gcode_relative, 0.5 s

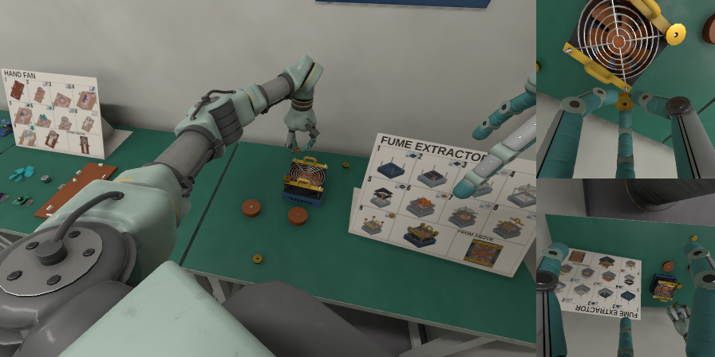R 449 -56 433, 0 0 -100, 0 100 0, 142, tips 0 -82 147, 71 41 147, -71 41 147. L 635 358 142, 0 0 -100, -100 5 0, 19, tips 0 16 146, 16 -9 146, -15 -9 146. Base. Head 38 46. Camera 91 51 645, 54 43 -72, 62 -79 0

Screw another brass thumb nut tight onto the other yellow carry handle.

T2 G91 G1 X0.9 Y1.9 Z-3.2 A-0.1 B0.2 C1.2 S3.9
T2 M100 (thumb) 0.0 2.3 1.4
T2 M100 (index) 2.5 -1.5 1.5
T2 M100 (middle) -3.0 -1.9 2.0
